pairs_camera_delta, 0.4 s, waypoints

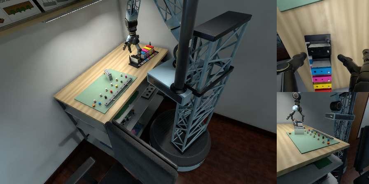R -34 -365 1334, 8 70 71, -68 -48 55, 101, tips 0 -65 176, 30 121 159, 0 59 178, -30 122 159. Base. Camera 1606, -9 -71 -70

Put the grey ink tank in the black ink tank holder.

position x=-110 y=+72 z=-72 rotation rx=+0.0 ry=+2.8 rz=+2.5 grip=-3 thumb thumb_x=+0 thumb_y=+3 thumb_z=+0 index index_x=+0 index_y=+3 index_z=-2 middle middle_x=+0 middle_y=+0 middle_z=+0 ring ring_x=+0 ring_y=+2 ring_z=-2 | base forward=+0 left=+0 turn_left=+0.0
